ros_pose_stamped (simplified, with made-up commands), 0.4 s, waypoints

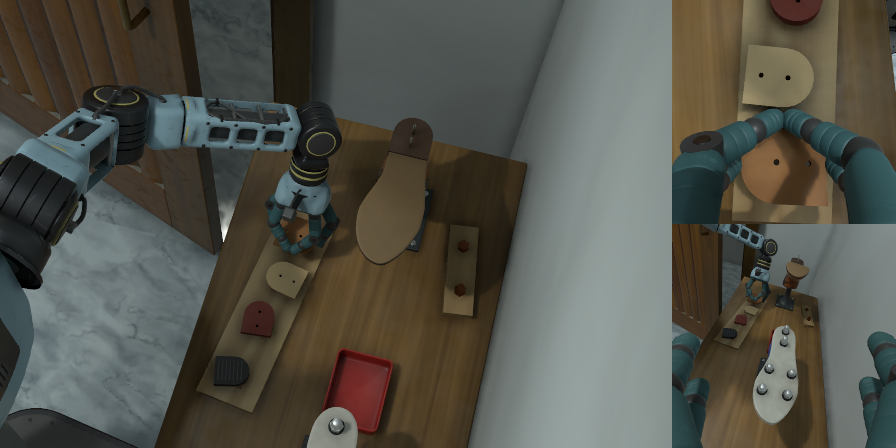R 493 -77 411, -14 92 -36, 93 25 26, 112, tips 19 -66 131, 19 66 131, -19 66 131, -19 -66 131. L 288 521 55, 2 -42 -91, -100 -5 0, 0, tips 19 6 131, 19 -7 131, -19 -39 131, -19 39 131. Base. Camera 602 -181 1706, -14 41 -90, 92 39 3
right_pose: {position: {x: 0.4928, y: -0.0766, z: 0.4114}, orientation: {x: -0.443, y: -0.695, z: -0.425, w: 0.374}}
right_gripper: {position: 0.1117}
right_thumb: {thumb_x: 0.0186, thumb_y: -0.0658, thumb_z: 0.1312}
right_index: {index_x: 0.0186, index_y: 0.0657, index_z: 0.1312}
right_middle: {middle_x: -0.0186, middle_y: 0.0657, middle_z: 0.1312}
right_ring: {ring_x: -0.0186, ring_y: -0.0657, ring_z: 0.1312}
left_pose: {position: {x: 0.2876, y: 0.5208, z: 0.0554}, orientation: {x: 0.708, y: -0.672, z: 0.156, w: 0.148}}
left_gripper: {position: 0.0000}
left_thumb: {thumb_x: 0.0186, thumb_y: 0.0060, thumb_z: 0.1306}
left_index: {index_x: 0.0186, index_y: -0.0071, index_z: 0.1307}
left_middle: {middle_x: -0.0186, middle_y: -0.0385, middle_z: 0.1308}
left_ring: {ring_x: -0.0186, ring_y: 0.0386, ring_z: 0.1308}
base: {forward: 0.0000, left: 0.0000, turn_left: 0.000}

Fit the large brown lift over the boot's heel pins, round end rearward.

left_pose: {position: {x: 0.2880, y: 0.5213, z: 0.0827}, orientation: {x: 0.718, y: -0.661, z: 0.160, w: 0.147}}
left_thumb: {thumb_x: 0.0186, thumb_y: 0.0045, thumb_z: 0.1297}
left_index: {index_x: 0.0186, index_y: -0.0038, index_z: 0.1286}
left_middle: {middle_x: -0.0186, middle_y: -0.0325, middle_z: 0.1303}
left_ring: {ring_x: -0.0186, ring_y: 0.0326, ring_z: 0.1303}
base: {forward: -0.0002, left: 0.0001, turn_left: 0.000}
